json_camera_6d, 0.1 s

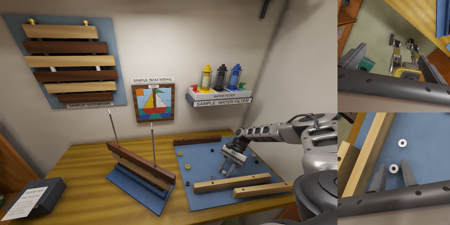R 283 299 592, -45 89 4, -65 -36 67, 31. L -340 99 98, 0 88 48, 85 -26 47, 110. Base. Head -32 29. Camera 579, 0 -88 -48
{"right": {"position": [0.283, 0.299, 0.592], "rotation": [-0.609, -0.277, -0.743, -0.651, -0.361, 0.668], "gripper": 0.031}, "left": {"position": [-0.340, 0.099, 0.098], "rotation": [-0.532, -0.406, 0.743, 0.847, -0.255, 0.466], "gripper": 0.110}, "base": [0.000, 0.000, 0.000], "head": [-0.560, 0.500]}

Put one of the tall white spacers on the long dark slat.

{"right": {"position": [0.282, 0.304, 0.595], "rotation": [-0.610, -0.275, -0.743, -0.650, -0.363, 0.668], "gripper": 0.031}, "left": {"position": [-0.340, 0.099, 0.097], "rotation": [-0.532, -0.406, 0.743, 0.847, -0.255, 0.466], "gripper": 0.110}, "base": [0.000, 0.000, 0.000], "head": [-0.560, 0.501]}
